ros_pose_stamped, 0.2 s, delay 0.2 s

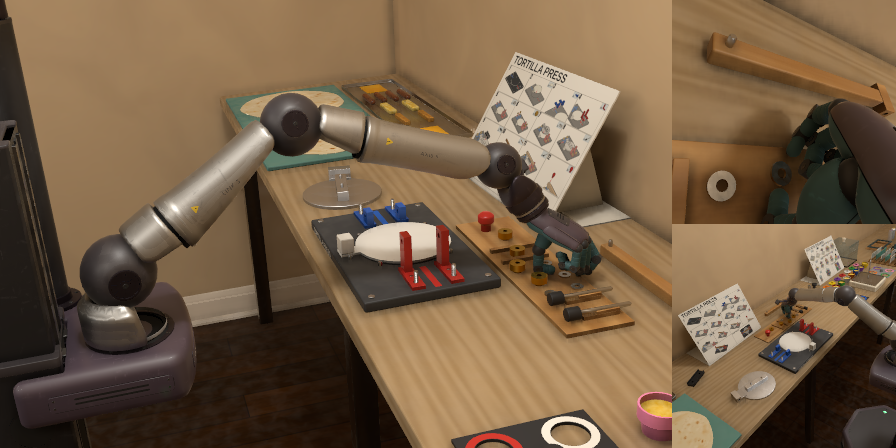R 795 -49 6, 0 0 -100, 86 -50 0, 18, tips 17 23 106, 17 70 107, 6 44 75, -10 40 66, -21 39 59. Base. Camera 119 -1224 682, 21 90 -39, 96 -26 -7
pose: {position: {x: 0.7949, y: -0.0490, z: 0.0057}, orientation: {x: -0.867, y: -0.498, z: 0.000, w: 0.002}}
gripper: {position: 0.0184}
thumb: {thumb_x: 0.0167, thumb_y: 0.0235, thumb_z: 0.1059}
index: {index_x: 0.0170, index_y: 0.0701, index_z: 0.1075}
middle: {middle_x: 0.0058, middle_y: 0.0436, middle_z: 0.0746}
ring: {ring_x: -0.0099, ring_y: 0.0399, ring_z: 0.0660}
little: {little_x: -0.0213, little_y: 0.0389, little_z: 0.0594}
base: {forward: 0.0000, left: 0.0000, turn_left: 0.000}

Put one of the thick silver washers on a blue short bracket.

pose: {position: {x: 0.7952, y: -0.0490, z: 0.0040}, orientation: {x: -0.867, y: -0.498, z: 0.000, w: 0.002}}
gripper: {position: 0.0173}
thumb: {thumb_x: 0.0172, thumb_y: 0.0254, thumb_z: 0.1059}
index: {index_x: 0.0175, index_y: 0.0676, index_z: 0.1075}
middle: {middle_x: 0.0058, middle_y: 0.0437, middle_z: 0.0747}
ring: {ring_x: -0.0100, ring_y: 0.0400, ring_z: 0.0662}
little: {little_x: -0.0210, little_y: 0.0389, little_z: 0.0594}
base: {forward: 0.0001, left: 0.0001, turn_left: 0.000}
